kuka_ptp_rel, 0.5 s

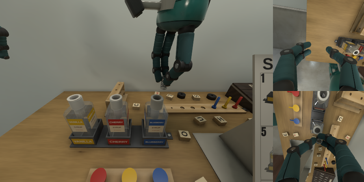R joints 112 52 -91 117 98 -73 75, 392 -64 214, 7 2 -100, 98 20 7, 6, tips 0 -13 145, 12 7 146, -12 13 147. L joints 98 90 -82 104 -76 86 -50, 440 367 258, 0 0 -100, 8 -100 0, 40, tips 0 29 145, 12 -28 147, -12 -28 146. Torso joints 471. Base. Head 0 30. Camera 198 0 287, 87 0 -50, 0 -100 0

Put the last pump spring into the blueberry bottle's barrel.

R: PTP_REL {A1 -0.40, A2 -2.23, A3 -0.22, A4 -0.03, A5 -1.06, A6 0.49, A7 2.23}
R: GRIP(0.0)
R: SET_middle({middle_x 0.0, middle_y -1.0, middle_z -0.8})
L: GRIP(40.4)
